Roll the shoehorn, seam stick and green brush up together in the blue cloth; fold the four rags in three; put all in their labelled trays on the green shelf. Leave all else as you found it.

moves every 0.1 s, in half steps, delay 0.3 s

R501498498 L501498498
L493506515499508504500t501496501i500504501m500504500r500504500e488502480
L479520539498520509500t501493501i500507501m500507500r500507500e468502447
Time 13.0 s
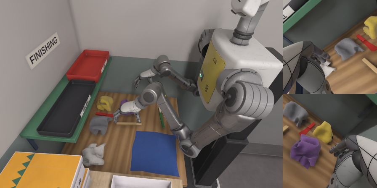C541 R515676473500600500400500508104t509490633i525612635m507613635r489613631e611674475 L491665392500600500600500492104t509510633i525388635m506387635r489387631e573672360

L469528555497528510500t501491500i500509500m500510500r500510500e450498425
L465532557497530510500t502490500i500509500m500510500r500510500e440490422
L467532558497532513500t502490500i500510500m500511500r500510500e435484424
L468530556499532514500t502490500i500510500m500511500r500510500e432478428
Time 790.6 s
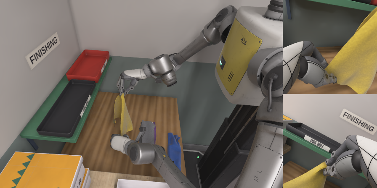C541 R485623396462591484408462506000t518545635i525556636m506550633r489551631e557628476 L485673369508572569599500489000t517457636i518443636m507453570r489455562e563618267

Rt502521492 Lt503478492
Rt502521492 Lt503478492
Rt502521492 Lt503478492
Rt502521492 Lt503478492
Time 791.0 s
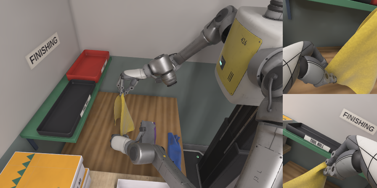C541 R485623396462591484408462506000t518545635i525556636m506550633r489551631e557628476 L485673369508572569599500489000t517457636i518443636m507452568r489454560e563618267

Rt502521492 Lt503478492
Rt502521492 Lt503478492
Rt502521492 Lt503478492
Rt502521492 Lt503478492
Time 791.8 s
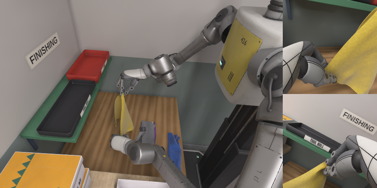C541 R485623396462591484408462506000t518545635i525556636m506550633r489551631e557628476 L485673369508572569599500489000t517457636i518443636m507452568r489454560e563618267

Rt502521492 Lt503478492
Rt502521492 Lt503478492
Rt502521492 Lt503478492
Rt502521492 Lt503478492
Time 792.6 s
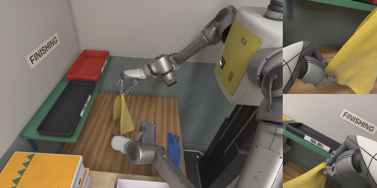C541 R485623396462591484408462506000t518545635i525556636m506550633r489551631e557628476 L485673369508572569599500489000t517457636i518443636m507452568r489454560e563618267

Rt502521492 Lt503478492
Rt502521492 Lt503478492
Rt502521492 Lt503478492
Rt502521492 Lt503478492
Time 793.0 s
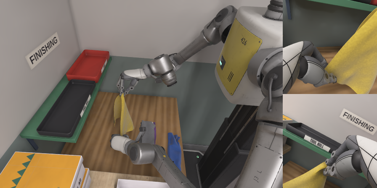C541 R485623396462591484408462506000t518545635i525556636m506550633r489551631e557628476 L485673369508572569599500489000t517457636i518443636m507452568r489454560e563618267

Rt502521492 Lt503478492
Rt502521492e510510487 Lt503478492
Rt502521492e526524470 Lt503478492
Rt502521492e533530462 Lt503478492
Rt502521492 Lt503478492
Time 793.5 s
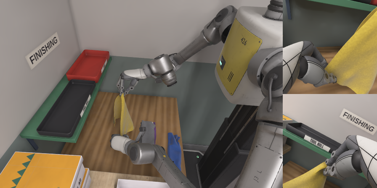C541 R485623396462591484408462506000t518545635i525556636m506550633r489551631e557628476 L485673369508572569599500489000t517457636i518443636m507452568r489454560e563618267

Rt502521492 Lt503478492
Rt502521492 Lt503478492
Rt502521492 Lt503478492
Rt502521492 Lt503478492
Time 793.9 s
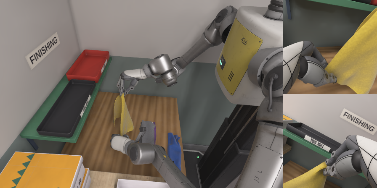C541 R485623396462591484408462506000t518545635i525556636m506550633r489551631e562633470 L485673369508572569599500489000t517457636i518443636m507452568r489454560e563618267

Rt502521492 Lt503478492
Rt502521492 Lt503478492
Rt502521492 Lt503478492
Rt502521492 Lt503478492
Rt502521492 Lt503478492
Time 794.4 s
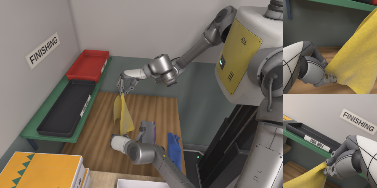C541 R485623396462591484408462506000t518545635i525556636m506550633r489551631e562633470 L485673369508572569599500489000t517457636i518443636m507452568r489454560e563618267

Rt502521492 Lt503478492
Rt502521492 Lt503478492
Rt502521492 Lt503478492
Rt502521492 Lt503478492
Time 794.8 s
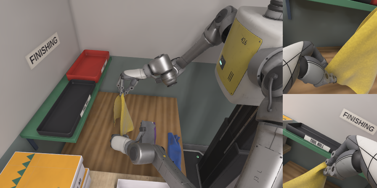C541 R485623396462591484408462506000t518545635i525556636m506550633r489551631e562633470 L485673369508572569599500489000t517457636i518443636m507452568r489454560e563618267

Rt502521492e507508488 Lt503478492
Rt502521492e524522466 Lt503478492
Rt502521492e539532447 Lt503478492
Rt502521492e543530442 Lt503478492
Rt502521492 Lt503478492
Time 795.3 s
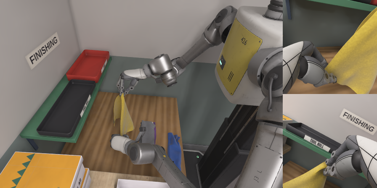C541 R485623396462591484408462506000t518545635i525556636m506550633r489551631e563633469 L485673370508572569599500489000t517457636i518443636m507452568r489454560e563618267

Rt502521492e511506483 Lt503478492
Rt502521492 Lt503478492
Rt502521492 Lt503478492
Rt502521492 Lt503478492
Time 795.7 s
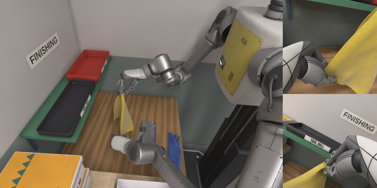C541 R485623396462591484408462506000t518545635i525556636m506550633r489551631e570639460 L485673369508572569599500489000t517457636i518443636m507452568r489454560e563618267

Rt502521492 Lt503478492
Rt502521492 Lt503478492
Rt502521492 Lt503478492
Rt502521492 Lt503478492
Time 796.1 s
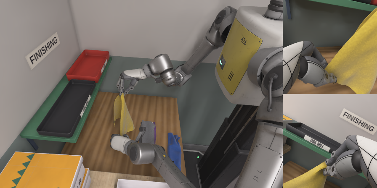C541 R485623396462591484408462506000t518545635i525556636m506550633r489551631e571639459 L485673370508572569599500489000t517457636i518443636m507452568r489454560e563618267

Rt502521492 Lt503478492
Rt502521492 Lt503478492
Rt502521492 Lt503478492
Rt502521492 Lt503478492
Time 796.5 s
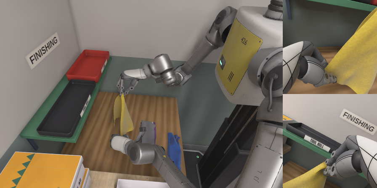C541 R485623396462591484408462506000t518545635i525556636m506550633r489551631e571639459 L485673369508572569599500489000t517457636i518443636m507452568r489454560e563618267

R504502511498502499500t502521492e497498510 L503492500496498502500t503478492
R505508522498506496500t502521492e497496523 L504486498490494503500t503478492
R506510528498506496500t502521492e501496524 L504480498486492504500t503478492
R506510528498506496500t502521492 L503478500486494504500t503478492
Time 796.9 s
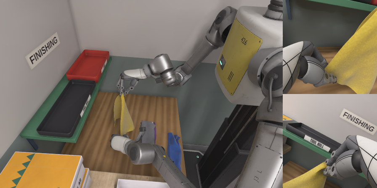C541 R485623396462591484408462506000t518545635i525556636m506550633r489551631e571639459 L485673369508572569599500489000t517457636i518443636m507452568r489454560e563618267

R506512528499506494500t502521492 L502480497486494504500t503478492
R506514528t502521492 L502480497486492504500t503478492
R505514527501504496500t502521492 L502478497488492503500t503478492
R505514527498506496500t502521492 L502476497488494503500t503478492
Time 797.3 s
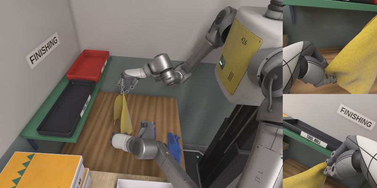C541 R485625400463592484407464509000t518545635i525556636m506550633r489551631e572639463 L485670369503577564600501493000t517457636i518443636m507452568r489454560e564618267

R506514528498506496500t502521492 L502476497486494504500t503478492
R507516526498506496500t502521492 L502476497486494504500t503478492
R506516525499506494500t502521492 L503474500486492504500t503478492e483494505
R506518525499506494500t502521492 L503474500486492504500t503478492
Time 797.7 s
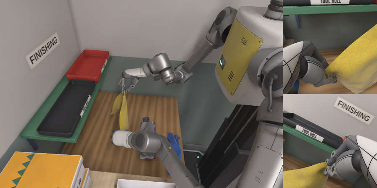C541 R486628406466593485406468513000t518545635i525556636m506550633r489551631e574640465 L485666367498582557600503498000t517457636i518443636m507452568r489454560e564618267

R506518525501506496500t502521492 L502474501486494504500t503478492
R505518522500506497500t502521492 L502474504486494504500t503478492
R505518519498506496500t502521492 L503472505486494504500t503478492
R505520519498506496500t502521492 L505472507486492504500t503478492
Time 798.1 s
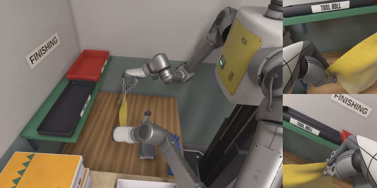C541 R487632411469594485406472517000t518545635i525556636m506550633r489551631e578640467 L485661366492588547600507503000t517457636i518443636m507452568r489454560e561617268

R505520519501506496500t502521492e509502512 L503472505488492503500t503478492
R506520518501506496500t502521492 L502472507488492503500t503478492
R505518517498506496500t502521492 L501472506486494504500t503478492
R505518517498506496500t502521492 L502474507486494504500t503478492
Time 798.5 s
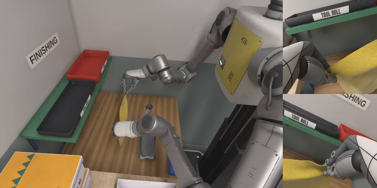C541 R488637416471595486406475522000t518545635i525556636m506550633r489551631e581641469 L485656366487592538599511507000t517457636i518443636m507452568r489454560e558618270

R506518515499504494500t502521492 L504476508486494504500t503478492
R506518515499504494500t502521492 L505476509486492504500t503478492e469500526
R504516514498506496500t502521492 L504476511486492504500t503478492e468500528
R504516514500506497500t502521492 L500476510486494504500t503478492
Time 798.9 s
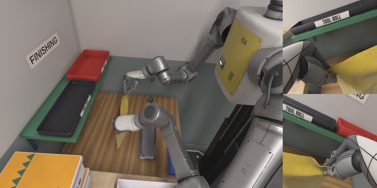C541 R488641419474596486406478526000t518545635i525556636m506550633r489551631e584642470 L485651366483594529598514511000t517457636i518443636m507452568r489454560e554618274

R504510508500504497500t502521492 L502484507492496501500t503478492
Rt502521492 Lt503478492
Rt502521492 Lt503478492
Rt502521492 Lt503478492
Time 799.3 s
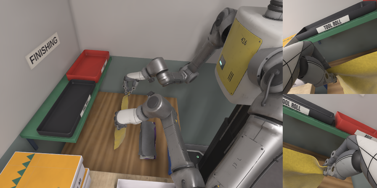C541 R489645422476596487406481529000t518545635i525556636m506550633r489551631e586642470 L485646368479596519597519514000t517457636i518443636m507452568r489454560e549619279

Rt502521492 Lt503478492
Rt502521492 Lt503478492
Rt502521492 Lt503478492
Rt502521492 Lt503478492
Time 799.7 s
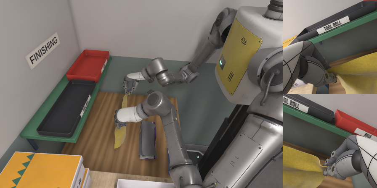C541 R489645422477596487406482530000t518546635i525556636m506550633r489551631e586642470 L485645368479596517597519515000t517457636i518443636m507452568r489454560e548619281

Rt502521492 Lt503478492
Rt502521492 Lt503478492
Rt502521492 Lt503478492
Rt502521492 Lt503478492
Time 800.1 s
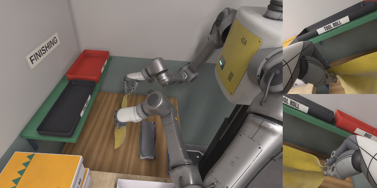C541 R489645422477596487406482530000t518546635i525556636m506550633r489551631e586642470 L485645368479596517597519515000t517457636i518443636m507452568r489454560e548619281

Rt502521492 Lt503478492
Rt502521492 Lt503478492
Rt502521492 Lt503478492
Rt502521492 Lt503478492
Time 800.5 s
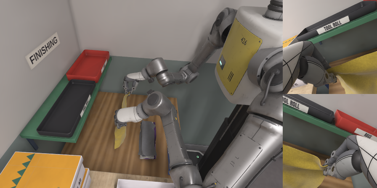C541 R489645422477596487406482530000t518546635i525556636m506550633r489551631e586642470 L485645368479596517597519515000t517457636i518443636m507452568r489454560e548619281

Rt502521492 Lt503478492
Rt502521492 Lt503478492
Rt502521492 Lt503478492
Rt502521492 Lt503478492
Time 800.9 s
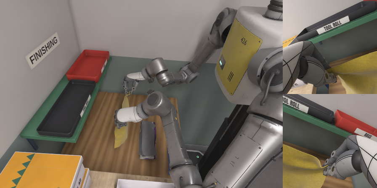C541 R489645422477596487406482530000t518546635i525556636m506550633r489551631e586642470 L485645368479596517597519515000t517457636i518443636m507452568r489454560e548619281

Rt502521492 Lt503478492
Rt502521492 Lt503478492
Rt502521492 Lt503478492
Rt502521492 Lt503478492
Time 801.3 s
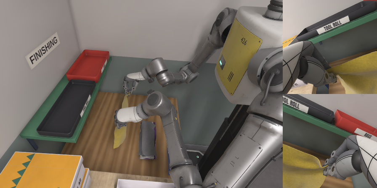C541 R489645422477596487406482530000t518546635i525556636m506550633r489551631e586642470 L485645368479596517597519515000t517457636i518443636m507452568r489454560e548619281

Rt502521492 Lt503478492
Rt502521492 Lt503478492
Rt502521492 Lt503478492
Rt502521492 Lt503478492
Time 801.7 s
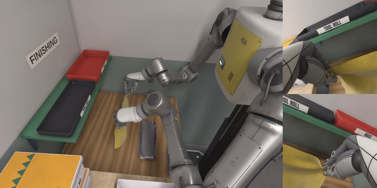C541 R489645422477596487406482530000t518546635i525556636m506550633r489551631e586642470 L485645368479596517597519515000t517457636i518443636m507452568r489454560e548619281

Rt502521492 Lt503478492
Rt502521492 Lt503478492
Rt502521492 Lt503478492
Rt502521492 Lt503478492
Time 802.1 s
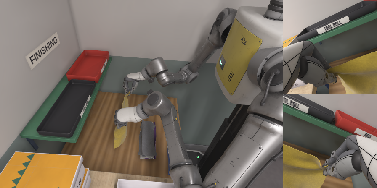C541 R489645422477596487406482530000t518546635i525556636m506550633r489551631e586642470 L485645368479596517597519515000t517457636i518443636m507452568r489454560e548619281

Rt502521492 Lt503478492
Rt502521492 Lt503478492
Rt502521492 Lt503478492
Rt502521492 Lt503478492
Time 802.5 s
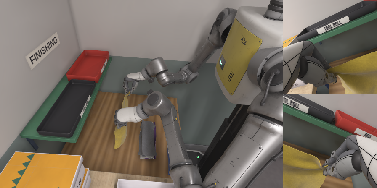C541 R489645422477596487406482530000t518546635i525556636m506550633r489551631e586642470 L485645368479596517597519515000t517457636i518443636m507452568r489454560e548619281

Rt502521492 Lt503478492
Rt502521492 Lt503478492
Rt502521492 Lt503478492
Rt502521492 Lt503478492
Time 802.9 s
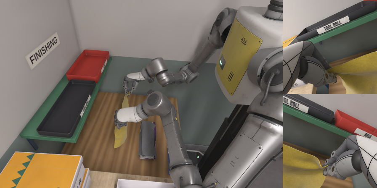C541 R489645422477596487406482530000t518546635i525556636m506550633r489551631e586642470 L485645368479596517597519515000t517457636i518443636m507452568r489454560e548619281

Rt502521492 Lt503478492
Rt502521492 Lt503478492
Rt502521492 Lt503478492
Rt502521492 Lt503478492
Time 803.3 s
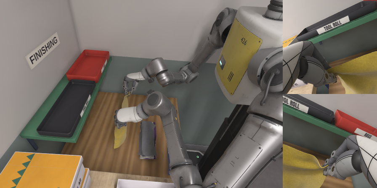C541 R489645422477596487406482530000t518546635i525556636m506550633r489551631e586642470 L485645368479596517597519515000t517457636i518443636m507452568r489454560e548619281

Rt502521492 Lt503478492
Rt502521492 Lt503478492
Rt502521492 Lt503478492
Rt502521492 Lt503478492
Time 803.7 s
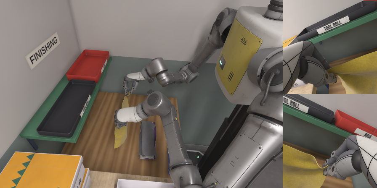C541 R489645422477596487406482530000t518546635i525556636m506550633r489551631e586642470 L485645368479596517597519515000t517457636i518443636m507452568r489454560e548619281

Rt502521492 Lt503478492
Rt502521492 Lt503478492
Rt502521492 Lt503478492
Rt502521492 Lt503478492
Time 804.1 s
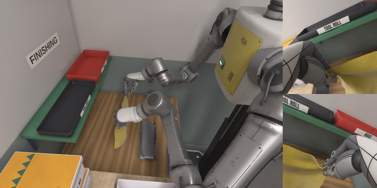C541 R489645422477596487406482530000t518546635i525556636m506550633r489551631e586642470 L485645368479596517597519515000t517457636i518443636m507452568r489454560e548619281

Rt502521492 Lt503478492
Rt502521492 Lt503478492
Rt502521492 Lt503478492
Rt502521492 Lt503478492
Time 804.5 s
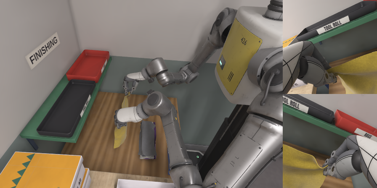C541 R489645422477596487406482530000t518546635i525556636m506550633r489551631e586642470 L485645368479596517597519515000t517457636i518443636m507452568r489454560e548619281

Rt502521492 Lt503478492
Rt502521492 Lt503478492
Rt502521492 Lt503478492
Rt502521492 Lt503478492
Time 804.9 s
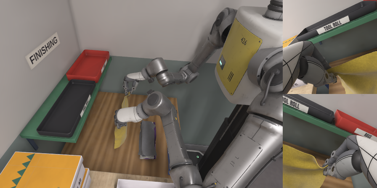C541 R489645422477596487406482530000t518546635i525556636m506550633r489551631e586642470 L485645368479596517597519515000t517457636i518443636m507452568r489454560e548619281

Rt502521492 Lt503478492
Rt502520492 Lt503478492
Rt502520492 Lt503478492
Rt502520492 Lt503478492
Rt502521492 Lt503478492
Rt502521492 Lt503478492
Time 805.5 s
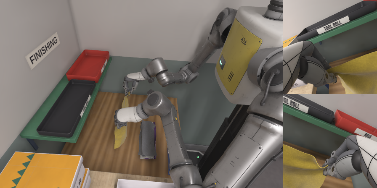C541 R489645422477596487406482530000t518546635i525556636m506550633r489551631e586642470 L485645368479596517597519515000t517457636i518443636m507452568r489454560e548619281

Rt502521492 Lt503478492
Rt502520492 Lt503478492
Rt502520492 Lt503478492
Rt502521492 Lt503478492
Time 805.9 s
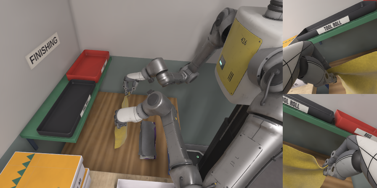C541 R489645422477596487406482530000t518546635i525556636m506550633r489551631e586642470 L485645368479596517597519515000t517457636i518443636m507452568r489454560e548619281

Rt502521492 Lt503478492
Rt502521492 Lt503478492
Rt502521492 Lt503478492
Rt502520492 Lt503478492
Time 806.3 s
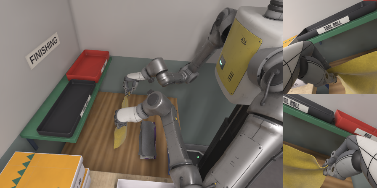C541 R489645422477596487406482530000t518546635i525556636m506550633r489551631e586642470 L485645368479596517597519515000t517457636i518443636m507452568r489454560e548619281

Rt502520492 Lt503478492
Rt502521492 Lt503478492
Rt502521492 Lt503478492
Rt502520492 Lt503478492
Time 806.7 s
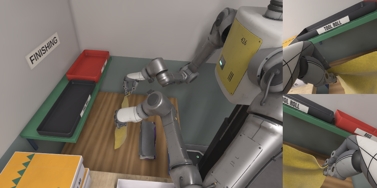C541 R489645422477596487406482530000t518546635i525556636m506550633r489551631e586642470 L485645368479596517597519515000t517457636i518443636m507452568r489454560e548619281

Rt502520492 Lt503478492
Rt502521492 Lt503478492
Rt502521492 Lt503478492
Rt502520492 Lt503478492
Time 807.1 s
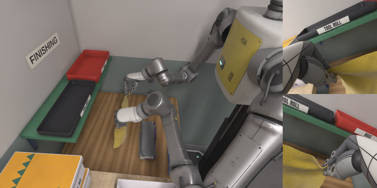C541 R489645422477596487406482530000t518546635i525556636m506550633r489551631e586642470 L485645368479596517597519515000t517457636i518443636m507452568r489454560e548619281

Rt502520492 Lt503478492
Rt502521492 Lt503478492
Rt502520492 Lt503478492
Rt502520492 Lt503478492
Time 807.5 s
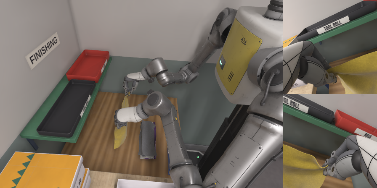C541 R489645422477596487406482530000t518546635i525556636m506550633r489551631e586642470 L485645368479596517597519515000t517457636i518443636m507452568r489454560e548619281

Rt502520492 Lt503478492
Rt502520492 Lt503478492
Rt502520493 Lt503478492
Rt502520493 Lt503478492
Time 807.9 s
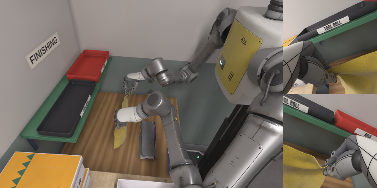C541 R489645422477596487406482530000t518546635i525556636m506550633r489551631e586642470 L485645368479596517597519515000t517457636i518443636m507452568r489454560e548619281

Rt502521492 Lt503478492
Rt502520492 Lt503478492
Rt502520492 Lt503478492
Rt502520492 Lt503478492
Rt502520492 Lt503478492
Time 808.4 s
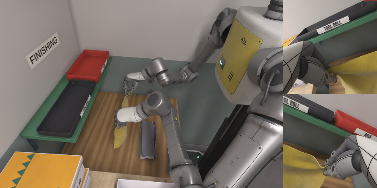C541 R489645422477596487406482530000t518546635i525557636m506550633r489551631e586642470 L485645368479596517597519515000t517457636i518443636m507452568r489454560e548619281

Rt502520492 Lt503478492
R507502501500504500500t502520492 L507502501t503478492
R513508500498510499500t502520492 L513508500t503478492
R518512499498514499500t502520492 L518512499t503478492
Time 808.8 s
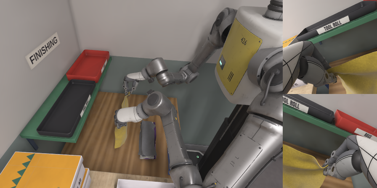C541 R489645422477596487406482530000t518546635i525557636m506550633r489551631e586642470 L485645368479596517597519515000t517457636i518443636m507452568r489454560e548619281

R521512496498514499500t502520492 L521512499t503478492
R524512499498514499500t502520492 L524512499t503478492
R527514498498514499500t502520492 L528514499t503478492
R532516498500510497500t502520492e525504491 L534516499498500499500t503478492
